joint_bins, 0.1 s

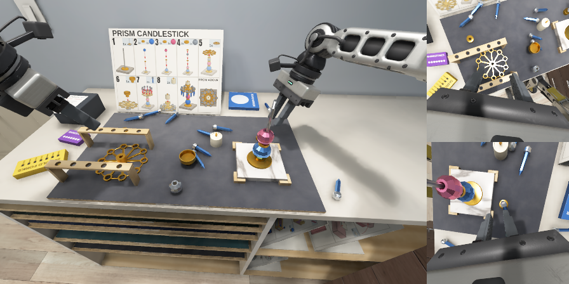R joints 99 29 -105 62 -60 80 -81, 551 -153 104, -10 30 -95, 94 34 1, 24. L joints 138 80 -123 122 -80 74 10, 407 295 191, 36 -22 -91, -52 -85 0, 58. Torso joints 334. Base. Head 3 44. Camera 122 5 411, 72 4 -69, 6 -100 0

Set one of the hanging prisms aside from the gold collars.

120 118 128 109 127 131 111 55 128 128 128 128 128 128 128 134 128 128 128 128 128 128
